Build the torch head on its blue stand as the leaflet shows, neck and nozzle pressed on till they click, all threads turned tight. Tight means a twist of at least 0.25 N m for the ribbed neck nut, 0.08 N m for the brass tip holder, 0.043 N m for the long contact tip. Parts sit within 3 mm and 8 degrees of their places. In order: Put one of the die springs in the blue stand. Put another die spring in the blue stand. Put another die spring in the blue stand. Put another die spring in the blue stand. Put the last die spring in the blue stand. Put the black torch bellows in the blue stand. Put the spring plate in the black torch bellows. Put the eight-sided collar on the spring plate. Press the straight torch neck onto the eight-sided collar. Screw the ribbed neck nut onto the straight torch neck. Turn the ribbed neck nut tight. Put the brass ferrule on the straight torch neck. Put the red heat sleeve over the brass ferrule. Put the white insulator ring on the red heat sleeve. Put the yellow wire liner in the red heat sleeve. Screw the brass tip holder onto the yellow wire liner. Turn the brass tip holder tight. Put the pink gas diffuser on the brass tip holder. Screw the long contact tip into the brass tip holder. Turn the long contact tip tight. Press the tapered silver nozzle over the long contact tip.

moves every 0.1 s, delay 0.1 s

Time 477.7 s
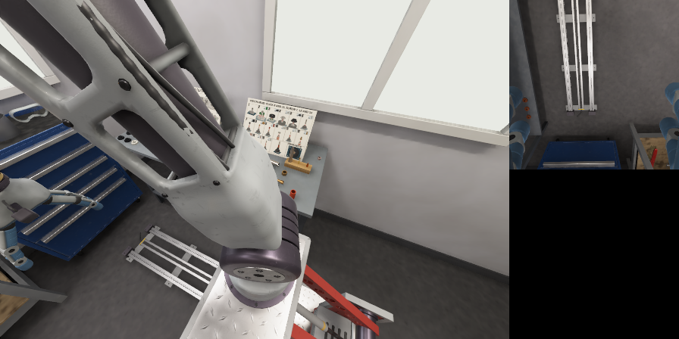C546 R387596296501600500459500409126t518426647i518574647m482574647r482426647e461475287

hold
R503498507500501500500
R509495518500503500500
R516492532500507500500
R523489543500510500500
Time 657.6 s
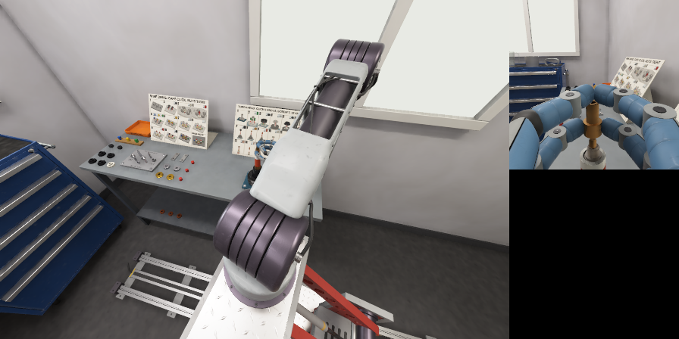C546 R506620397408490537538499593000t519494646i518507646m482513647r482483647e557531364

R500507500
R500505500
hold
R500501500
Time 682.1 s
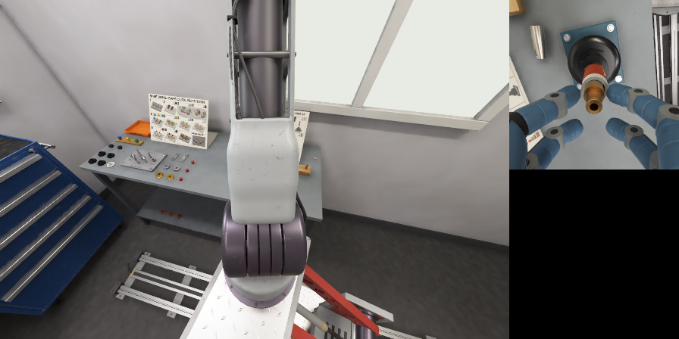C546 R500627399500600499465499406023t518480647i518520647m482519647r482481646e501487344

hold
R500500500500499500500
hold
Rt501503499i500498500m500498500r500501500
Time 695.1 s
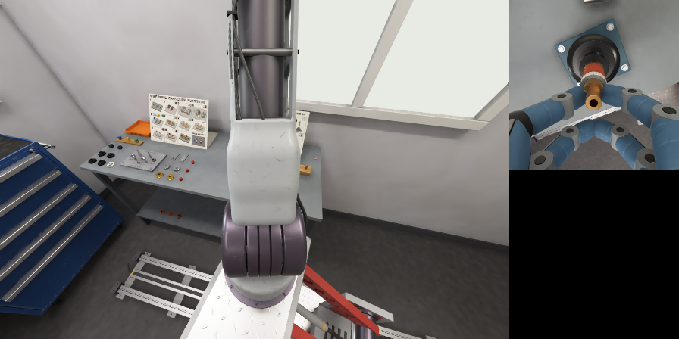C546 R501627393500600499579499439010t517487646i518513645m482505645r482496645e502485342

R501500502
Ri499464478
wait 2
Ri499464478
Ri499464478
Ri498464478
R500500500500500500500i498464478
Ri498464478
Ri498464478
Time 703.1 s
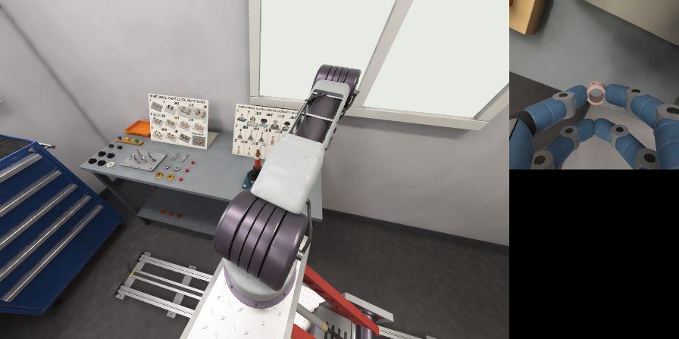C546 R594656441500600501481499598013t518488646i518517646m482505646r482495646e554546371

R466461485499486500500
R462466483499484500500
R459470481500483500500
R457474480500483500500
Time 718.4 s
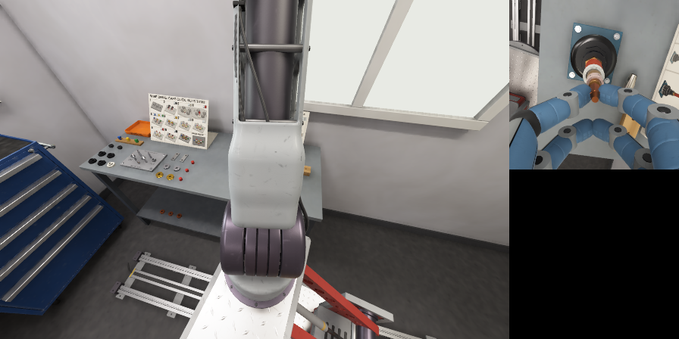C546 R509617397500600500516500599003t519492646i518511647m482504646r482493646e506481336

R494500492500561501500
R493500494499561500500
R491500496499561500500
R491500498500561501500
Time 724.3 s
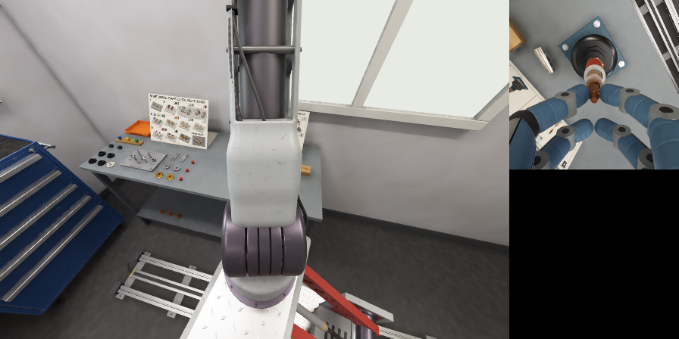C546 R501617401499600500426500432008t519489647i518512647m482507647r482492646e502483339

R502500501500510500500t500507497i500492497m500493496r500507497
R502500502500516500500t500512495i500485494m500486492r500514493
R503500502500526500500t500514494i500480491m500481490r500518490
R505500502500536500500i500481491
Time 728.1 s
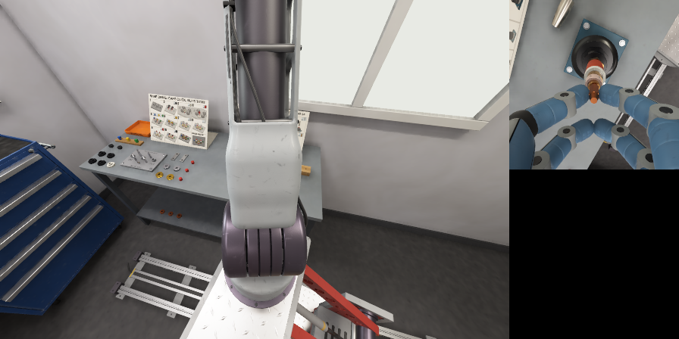C546 R500618397500600500520500402007t519489647i518512646m482506646r482492646e501481336

R501500499500493500500t500497500i500503500m500502500r500498500
R501500497500480500500t500496500i500504500m500503500r500497500
R502500495500466500500t500497500i500502500m500504500r500497500
R504500494500453500500t500499500m500506500r500496500
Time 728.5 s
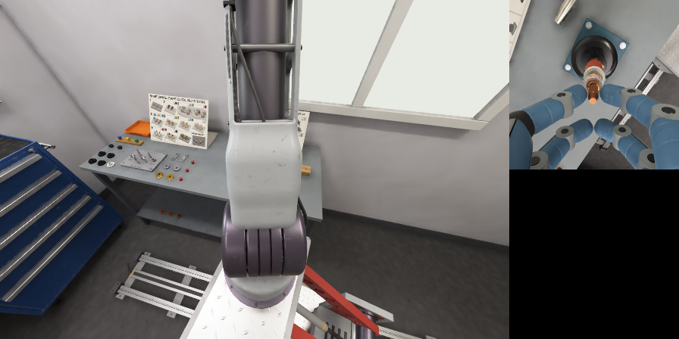C546 R500618396500600500533500406012t519486647i518514646m482508646r482490646e502481336

R506500494500446500500t500501500r500496500
R508501494501442499500m500504501
R509501496501441499500
R509500498500441499500r500499501
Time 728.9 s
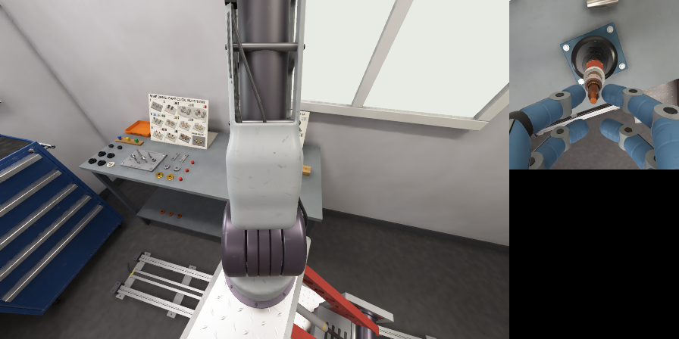C546 R502618393500600500588500453014t519485647i518515646m482514646r482486646e503480334

R509500500500442500500
R509500502500442500500
R509500504500441499500
R508500505500441499500
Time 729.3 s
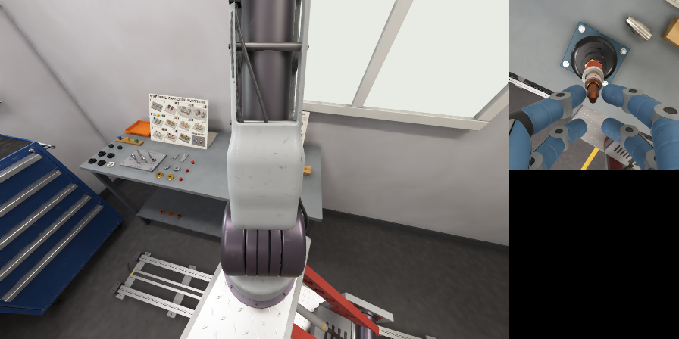C546 R506618393499600500594501535013t519485647i518515646m482515647r482485647e504480334

R507500506500441500500
R505500508500441500500
R502500510501441499500
R500500510501441499500
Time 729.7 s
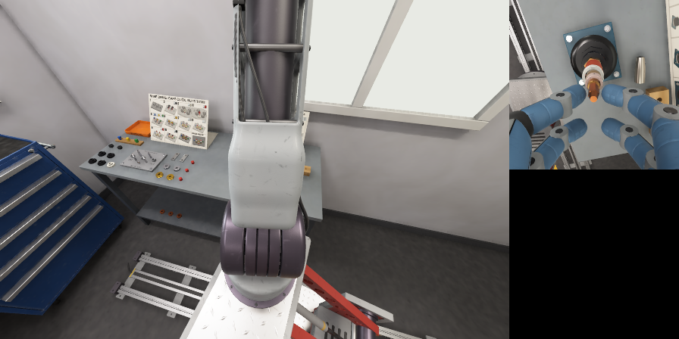C546 R509618396499600500535500594013t519485647i518515646m482515647r482485647e506481336

R499500509500441499500
R497500509500442500500
R495500508500442500500
R493500507500441500500
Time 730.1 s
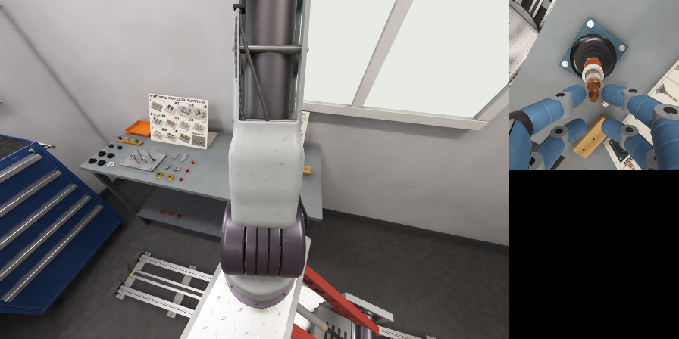C546 R509618400500600500453500588013t519485647i518515646m482515647r482485647e506482338

R492499505501441499500
R491500503501441499500
R491500501500441499500
R491500500500442500500
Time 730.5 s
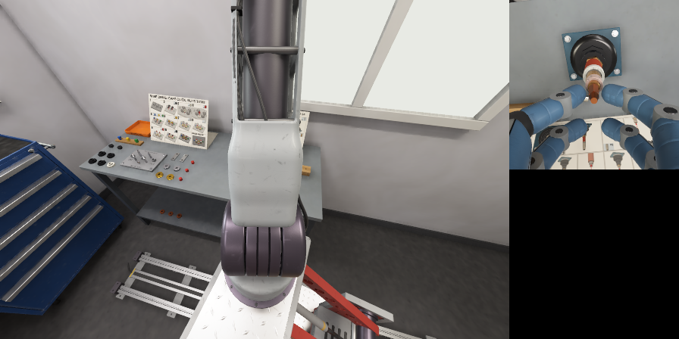C546 R506618402500600500403500523013t519485647i518515646m482515647r482485647e504483339

R491500498500443500500
R493500497500451500500
R495500497500462500500
R497500498500479500500
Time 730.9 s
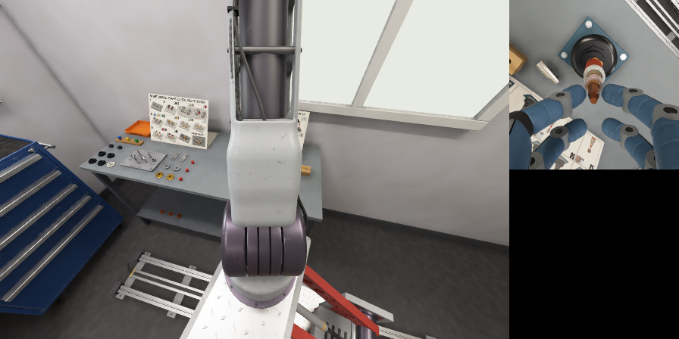C546 R502618402500600500416500446013t519485647i518515646m482515647r482485647e503483339

R499500499
R500500500500499500500
hold
hold
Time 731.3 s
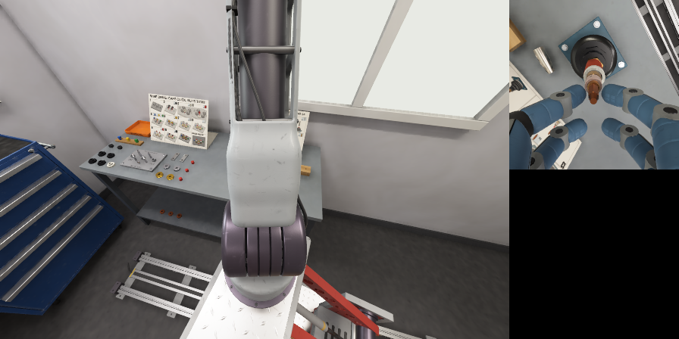C546 R501618401499600500427499431013t519485647i518515646m482515647r482485647e502483339

Rt500502500m500498500r500503500
R500500500500501500500t500505500i500496501m500495500r500506500
Rt500505500m500494500
R500500500500502500500t500505500i500495500m500494500r500506500
Rt500500499i500494500m500494500r500506500
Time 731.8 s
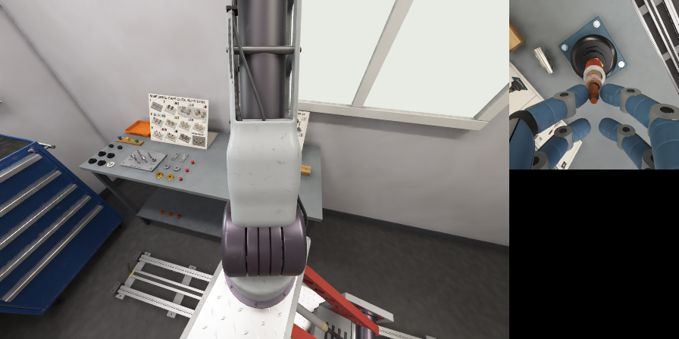C546 R501618401499600500427499432008t519489647i518513647m482511647r482489647e502483339

R500500500500502500500t500503498i500495498m500497498r500504498
R500500501500503500500t500509496i500489495m500491495r500509495
R501500501500505500500t500515494i500483491m500484491r500516491
R501500501500510500500t500516493i500480490m500482491r500517491
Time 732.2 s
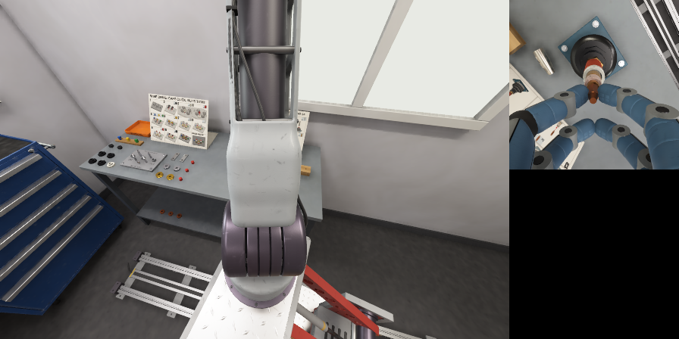C546 R501618401499600500424499434005t519489647i518510647m482506646r482494646e502483339

R502499501500516500500t500514493r500517491
R503499502500526500500
R505499503500536500500
R507500502500547500500
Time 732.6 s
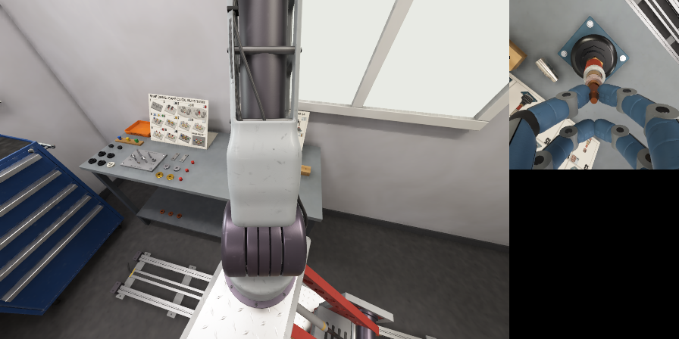C546 R502618402500600500411500454003t518491646i518510647m482505645r482495645e503483339

R509500501500554500500
R509499499500556501500
R509499497500557501500
R508500496499557500500
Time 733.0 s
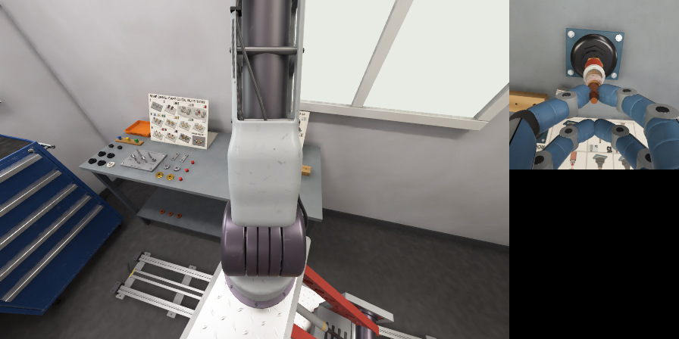C546 R506618402500600500403500525003t518491646i518510647m482505645r482495645e504483339

R507500495499557500500
R505500493500557501500
R504499492500557501500
R502500491500557501500
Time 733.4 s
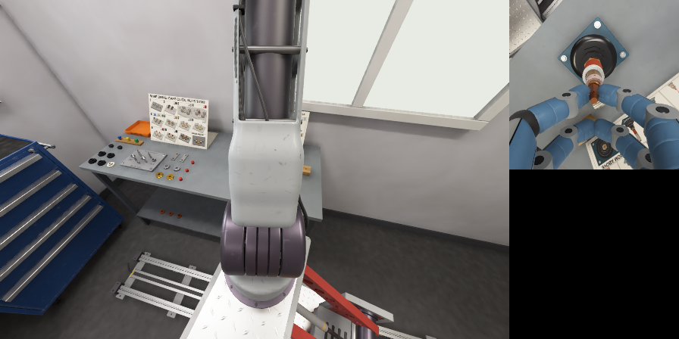C546 R509618400500600500453500588003t518491646i518510647m482505645r482495645e506482338

R500500491499557500500
R499499491499557500500
R497500492500557501500
R495500493500557501500
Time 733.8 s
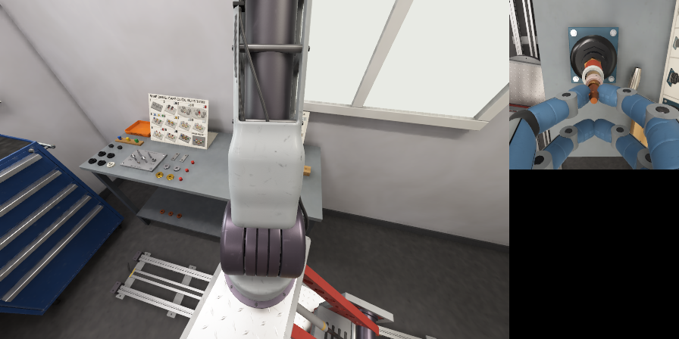C546 R509618396500600500533500595003t518491646i518510647m482505645r482495645e506481336

R493500494500557500500
R492500495500557500500
R492500497500558501500
R491499499499558501500
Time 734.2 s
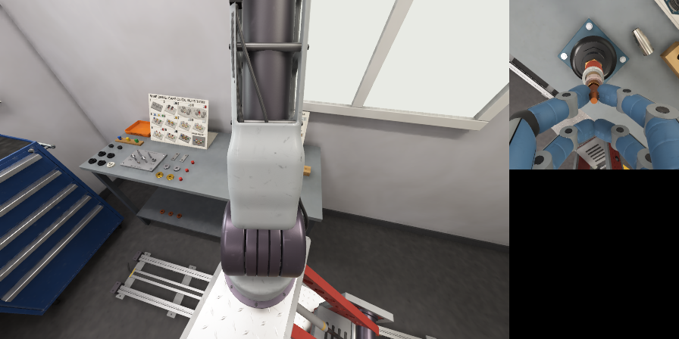C546 R506618393500600500592500540003t518491646i518510647m482505645r482495645e504480335

R491499500499557501500
R491500502500557500500
R492500504500557500500
R493500506500557501500
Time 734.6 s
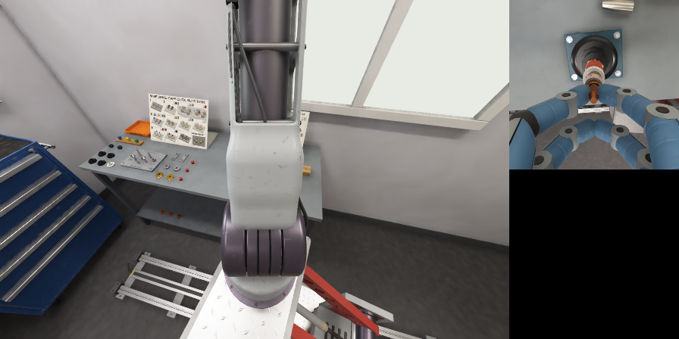C546 R502618393500600500591500459003t518491646i518510647m482505645r482495645e503480335

R494500507500556501500
R496500506500548500500
R498499505500537500500
R499499503500522500500
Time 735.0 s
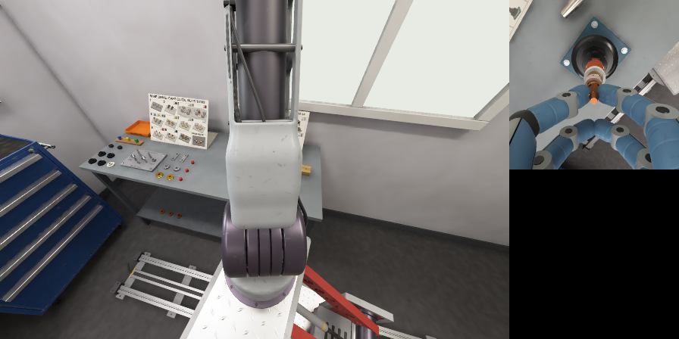C546 R500618396500600500537500407003t518491646i518510647m482505645r482495645e501481336

hold
R500500500
hold
Rt500510496i500485493m500487494r500513494
R500499500500499500500t500504499i500495498m500496498r500504498
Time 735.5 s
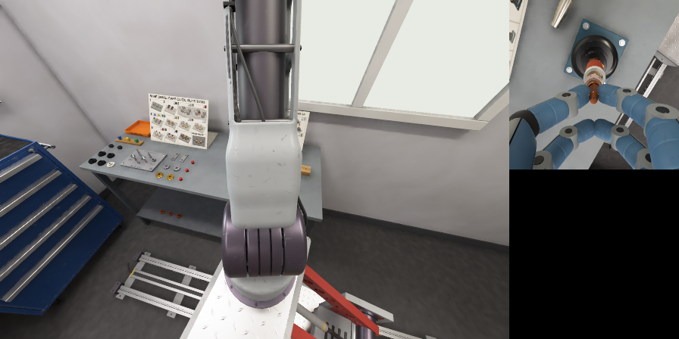C546 R500618397500600500518500402003t518491646i518510647m482505645r482495645e501481337

Rt500499500i500501500m500501500r500499500
R500500500500499500500
R500500500500498500500
R500500499500497500500t500499500i500500499m500501500r500499500
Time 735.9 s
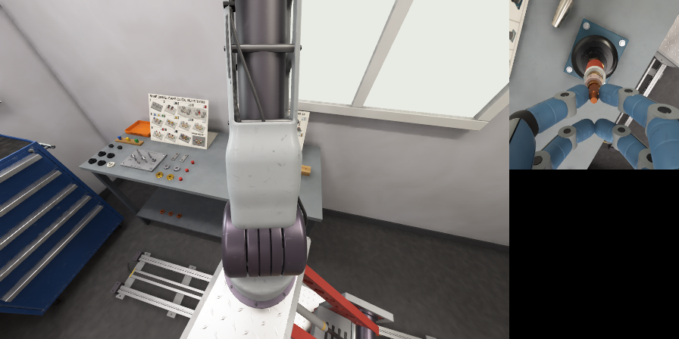C546 R500618397500600500519500402007t518489647i518512647m482507646r482493646e501481337

R500500499500493500500t500497500i500503500m500502500r500497500
R501500497500480500500t500496500i500504500m500503500r500497500
R502500495500466500500i500503500m500504500r500496500
R504500493500453500500t500499500i500501500m500505501r500496501
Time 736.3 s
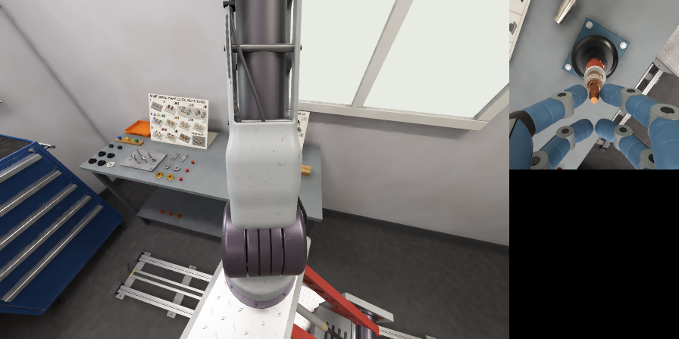C546 R500618396500600500533500406012t518486647i518514647m482509646r482490646e501481336

R506500493501445500500r500496501
R508500494501441499500m500503501
R509500496500441499500m500502500r500498500
R509500499500441499500
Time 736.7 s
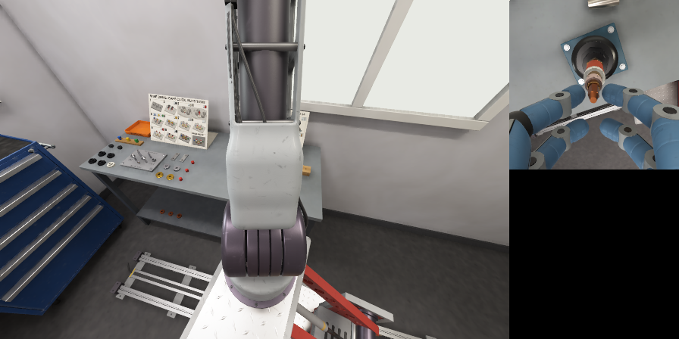C546 R502618393500600501589501454014t518485647i518515647m482513647r482486647e503480334

R510500500500441500500
R510500502500440500500
R509500504500440499500
R507500506500440499500
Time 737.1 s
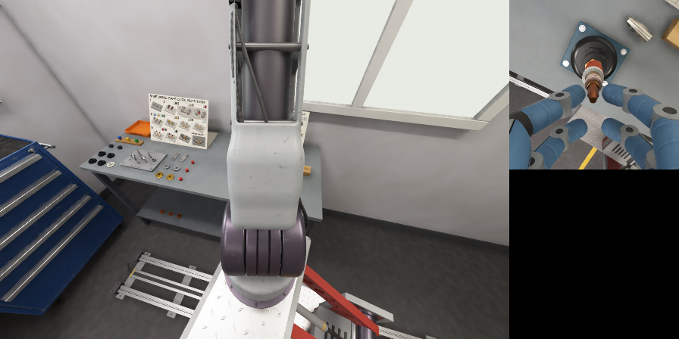C546 R506618393499600500593501537014t518485647i518515647m482515646r482485647e505480335

R506500507500441500500
R505500508500441500500
R503500509501442500500
R500500508501450499500
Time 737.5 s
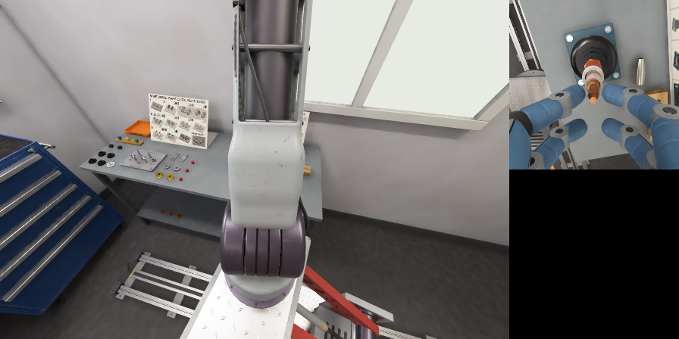C546 R509618396499600500533500594014t518485647i518515647m482515646r482485647e506481336

R499500506500462499500
R499500503500479500500
R500500502500492500500
R500500500
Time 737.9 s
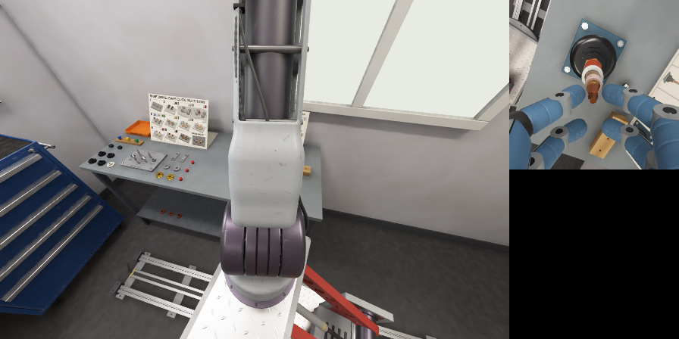C546 R509618399500600500478500598014t518485647i518515647m482515646r482485647e506482338

hold
hold
hold
R500500500500501500500t500504500i500496500m500497500r500503500
Rt500506500i500494500m500495500r500505500
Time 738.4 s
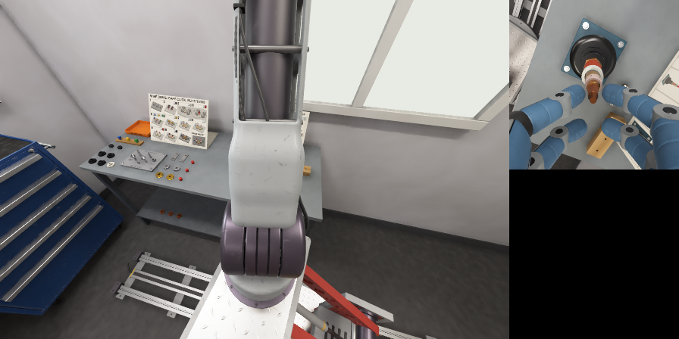C546 R509618399500600500476500597014t518485647i518515647m482515646r482485647e506482338

R500500499500502500500i500494500r500505500
Rt500501500i500494500m500495500r500505500
R500500499500501500500i500499499m500495500r500505500
R501501500500502500500m500495500r500505500
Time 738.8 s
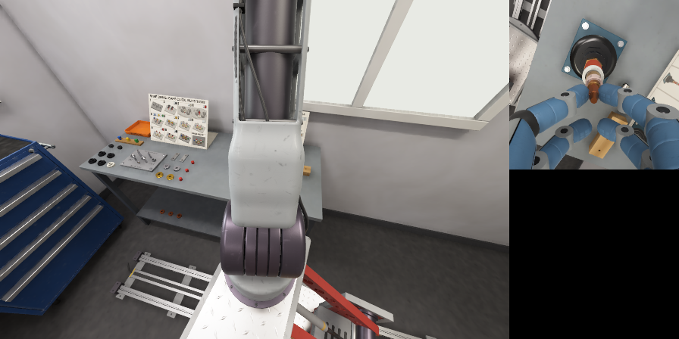C546 R509618399500600500479500598006t518489647i518511648m482510647r482490647e506482338

R501501499500503500500t500507497i500490496m500494497r500507497
R500500499500505500500t500517492i500474487m500480488r500521488
R500499498500510500500t500526485i500462476m500467477r500533476
R500500497500516500500t500528483i500459472m500465474r500535474
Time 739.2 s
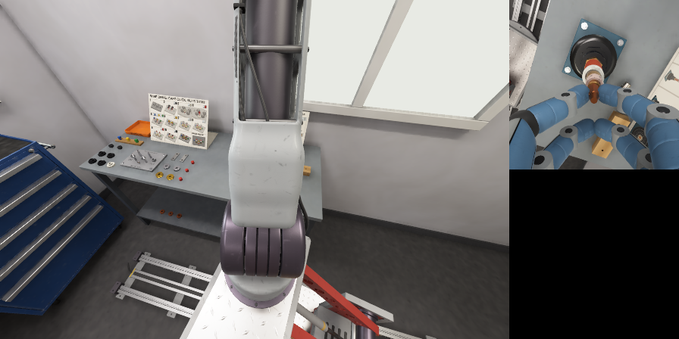C546 R509618398500600500483500599004t518490647i518510647m482506646r482495646e506482337

R500500496500526501500
R500499494500535501500m500466475
R499499493500541500500
R497499493500542500500
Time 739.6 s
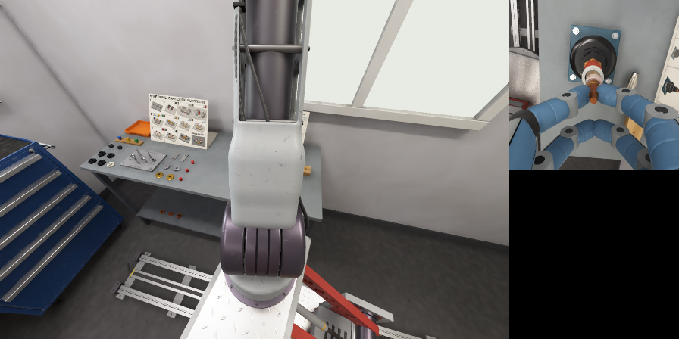C546 R509618397500600500519500598002t518491646i518509646m482505645r482495645e506481337

R496499494500543501500
R496499495500543501500
R495499495499543501500
R494499496499543501500
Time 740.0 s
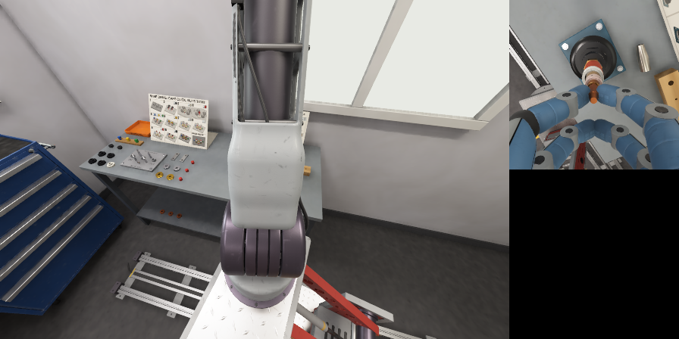C546 R507618394500600500577500563002t518491646i518509646m482505645r482495645e505480335

R494499497500542500500
R494499498500541500500
R494499499500536500500
R495499500500530501500
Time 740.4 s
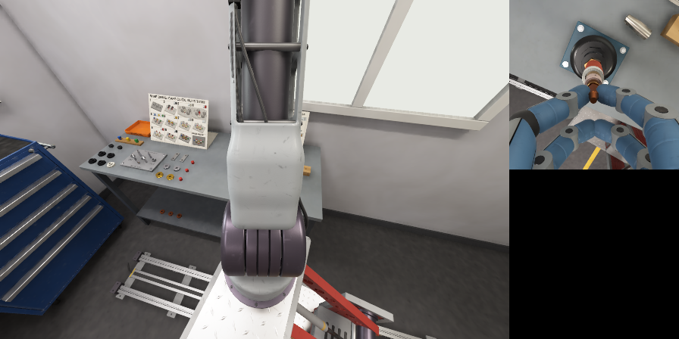C546 R505618393500600500599500515002t518491646i518509646m482505645r482495645e504480334

R496499500500522501500
R498499500500516500500
R499499500500509500500
hold
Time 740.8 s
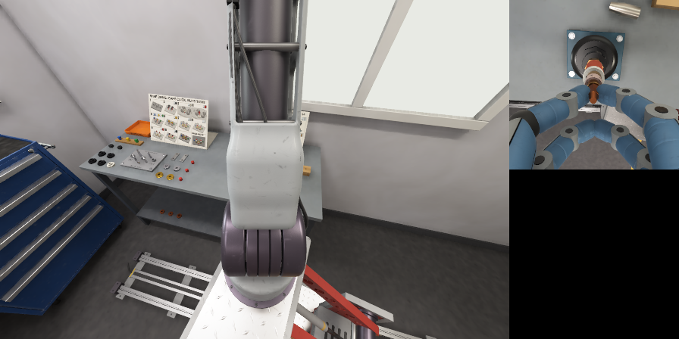C546 R504618393500600500598500481002t518491646i518509646m482505645r482495645e503480335

R500499500
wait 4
R500498500
hold
hold
R499499500501507500500
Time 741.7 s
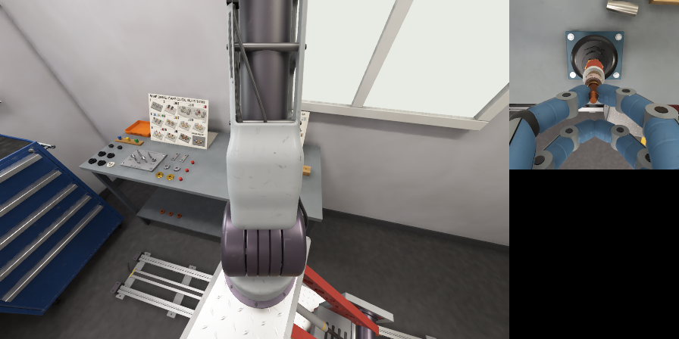C546 R503618393499600500598500478002t518491646i518509646m482505645r482495645e503480335

R498499500501513500500
R497498501500516500500
R498498501500516500500
R498498501500517500500
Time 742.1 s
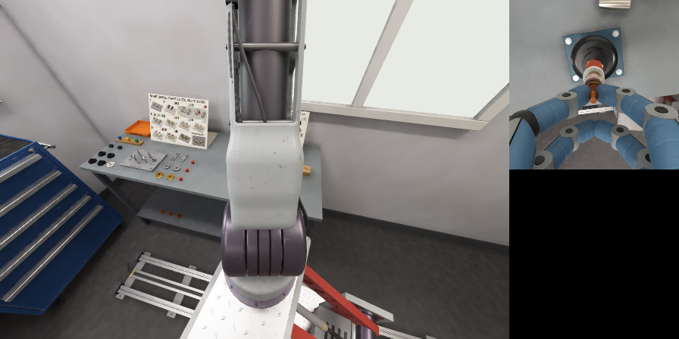C546 R503618393500600500591500458002t518491646i518509646m482505645r482495645e503480335

R498498501500516500500
R498498501500510500500
hold
hold
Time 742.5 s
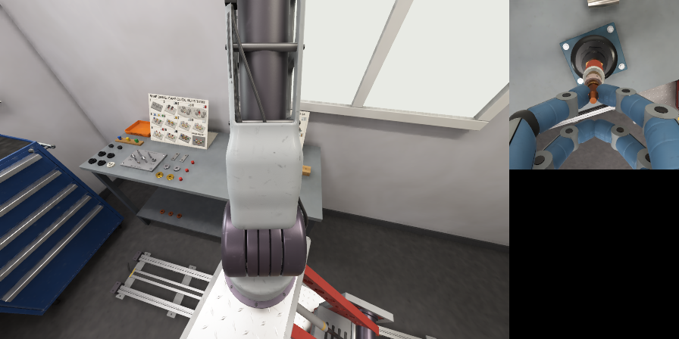C546 R502618394500600500583500445002t518491646i518509647m482505645r482495645e502480335

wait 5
R499498500501506500500
R498498501501511500500
R499498501500508500500
hold
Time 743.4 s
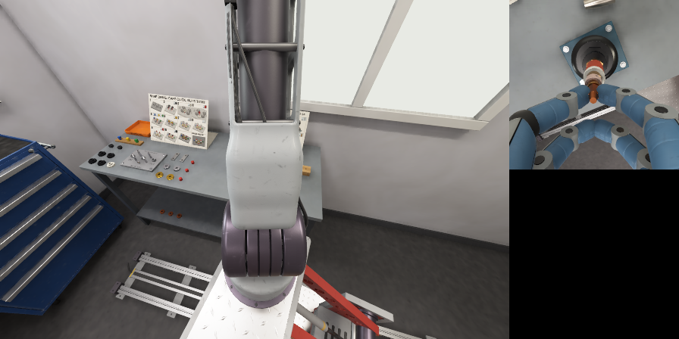C546 R501618394499600500578500438002t518491646i518509647m482505645r482495645e502480335

hold
Rt501522488i499468481m500473483r500527482
Rt500508496i500488495m500490495r500510495
Rt500499500i500499500m500500501r500500501
R500498500500499500500i500500499m500501500r500499500
Ri500500499
